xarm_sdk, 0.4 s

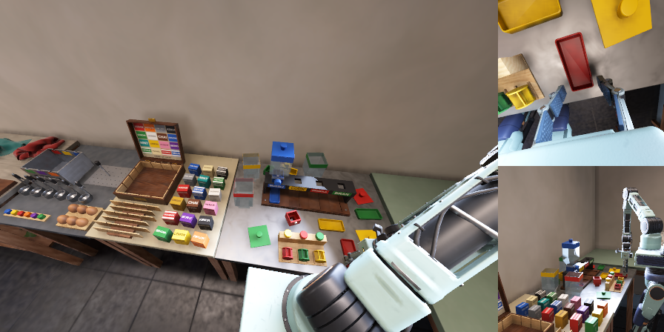R 240 -273 49, 0 0 -100, 4 -100 0, 74. Base. Camera -1 147 832, 67 10 -74, 15 -99 0
arm.set_servo_cartesian([240.2, -272.8, 48.9, 180.0, 0.1, 2.1])
arm.set_gripper_position(456)
base.move(0.0, 0.0, 0.0)

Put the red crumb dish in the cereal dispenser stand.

arm.set_servo_cartesian([240.4, -273.0, 33.4, 179.9, -0.4, 2.5])
